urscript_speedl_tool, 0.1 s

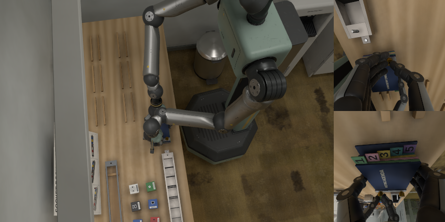R -55 1727 536, 4 89 -45, 99 3 14, 99, tips 0 -59 145, 23 55 147, 0 57 147, -23 57 146. L -77 1691 440, 0 100 0, -100 0 9, 2, tips 0 10 144, 23 -9 147, 0 -10 146, -23 -10 147. Base. Camera 1758, -1 94 33, 100 1 0

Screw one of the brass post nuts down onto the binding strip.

speedl(in_tool([0.000, 0.000, 0.000, 0.00, 0.00, 0.00]), a=5) # right
rq_move(86) # right
set_thumb([0.000, 0.000, 0.000]) # right
set_index([0.000, 0.000, 0.000]) # right
set_middle([0.000, 0.000, 0.000]) # right
set_ring([0.000, 0.000, 0.000]) # right
speedl(in_tool([0.006, 0.006, 0.003, 0.01, -0.02, 2.15]), a=5) # left
rq_move(247) # left
set_thumb([0.000, 0.000, 0.000]) # left
set_index([0.000, 0.000, 0.000]) # left
set_middle([0.000, 0.000, 0.000]) # left
set_ring([0.000, 0.000, 0.000]) # left
set_base([0.000, 0.000, 0.00])
